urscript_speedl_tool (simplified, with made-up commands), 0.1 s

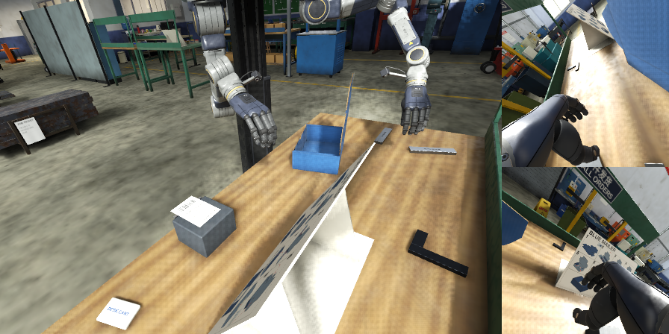R 11 317 645, 16 97 -21, 58 -26 -77, 45, tips 15 17 124, 21 77 125, 4 77 125, -12 77 121, -28 80 109. L 520 407 852, 0 100 0, 30 0 95, 59, tips 15 -10 124, 21 -84 125, 4 -84 125, -13 -85 122, -27 -86 109. Base. Camera 521, -4 53 85, 100 8 0

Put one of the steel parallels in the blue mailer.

right: speedl(in_tool([0.000, 0.000, 0.000, 0.00, 0.00, 0.00]), a=5)
right: rq_move(135)
right: set_thumb([0.000, 0.000, 0.000])
right: set_index([0.000, 0.000, 0.000])
right: set_middle([0.000, 0.000, 0.000])
right: set_ring([0.000, 0.000, 0.000])
right: set_little([0.000, 0.000, 0.000])
left: speedl(in_tool([-0.187, 0.049, 0.005, 0.00, 0.00, 0.00]), a=5)
left: rq_move(98)
left: set_thumb([0.000, 0.000, 0.000])
left: set_index([0.000, 0.000, 0.000])
left: set_middle([0.000, 0.000, 0.000])
left: set_ring([0.000, 0.000, 0.000])
left: set_little([0.000, 0.000, 0.000])
set_base([0.000, 0.000, 0.00])
